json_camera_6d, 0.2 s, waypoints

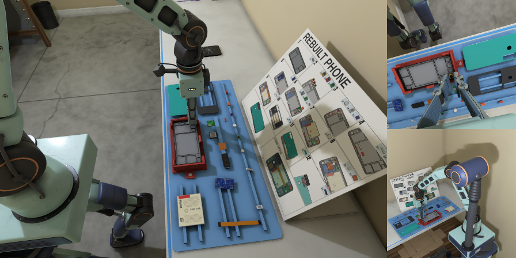R -5 -41 712, 3 63 78, -11 -77 63, 15. Camera 578, -3 -63 -78
{"arm": {"position": [-0.005, -0.041, 0.712], "rotation": [-0.993, 0.106, -0.051, -0.114, -0.772, 0.625], "gripper": 0.015}}

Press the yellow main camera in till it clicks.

{"arm": {"position": [-0.007, -0.033, 0.713], "rotation": [-0.997, 0.072, -0.022, -0.070, -0.771, 0.633], "gripper": 0.000}}
